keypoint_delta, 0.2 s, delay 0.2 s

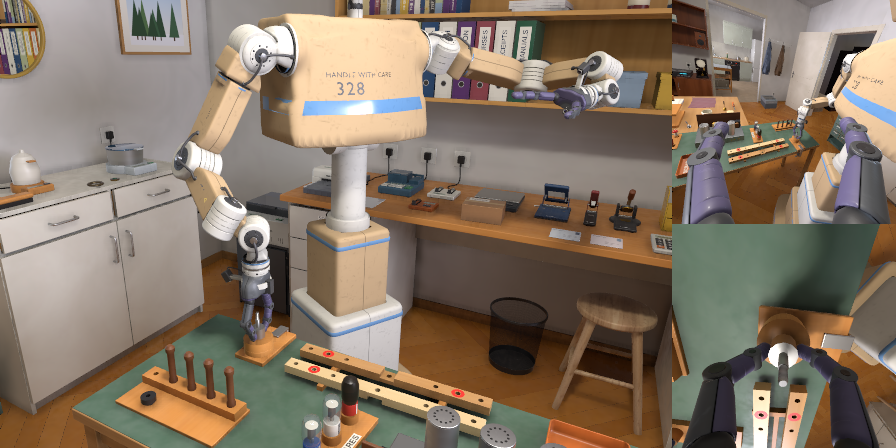R -169 603 994, 0 100 0, 41 0 91, 26, tips 0 -22 146, 0 20 147. L 484 110 1189, -84 7 -54, -54 -22 81, 126, tips 0 75 146, 0 -74 147. Base. Camera 666, 0 33 95, 100 -1 0

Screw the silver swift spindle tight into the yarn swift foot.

R499500502488500533512500464t500513495i500481493 L500500500499500500500500500 B500500500
